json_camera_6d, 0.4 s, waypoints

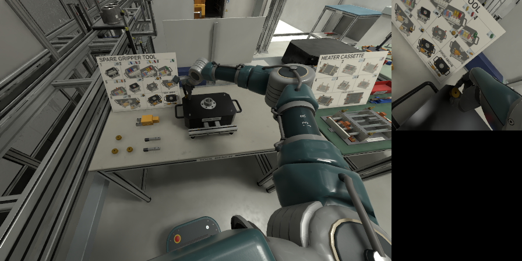R -47 -197 741, -1 61 79, -47 -70 54, 10, tips 14 29 125, 16 64 126, 6 45 69, -10 41 62, -21 40 55. Base. Head -17 52. Camera 1422, 0 -61 -79
{"arm": {"position": [-0.047, -0.197, 0.741], "rotation": [-0.884, 0.363, -0.295, -0.468, -0.703, 0.535], "gripper": 0.010, "thumb": [0.014, 0.029, 0.125], "index": [0.016, 0.064, 0.126], "middle": [0.006, 0.045, 0.069], "ring": [-0.010, 0.041, 0.062], "little": [-0.021, 0.040, 0.055]}, "base": [0.000, 0.000, 0.000], "head": [-0.295, 0.908]}

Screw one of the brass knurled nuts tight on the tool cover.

{"arm": {"position": [-0.048, -0.197, 0.741], "rotation": [-0.884, 0.363, -0.294, -0.467, -0.703, 0.536], "gripper": 0.017, "thumb": [0.010, 0.024, 0.124], "index": [0.019, 0.068, 0.125], "middle": [0.006, 0.044, 0.068], "ring": [-0.010, 0.041, 0.062], "little": [-0.022, 0.040, 0.054]}, "base": [0.000, 0.000, 0.000], "head": [-0.294, 0.908]}
